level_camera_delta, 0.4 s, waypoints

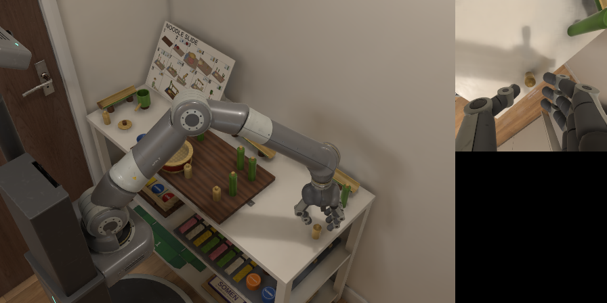R 289 1272 946, 9 100 0, 100 -9 0, 43, tips 0 -34 176, 30 32 178, 0 32 178, -30 32 178. Base. Camera 1371, 0 71 70, 100 0 0

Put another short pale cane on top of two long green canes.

R499554500500500500501t500500500i500500499m500500500r500500500 B500500500
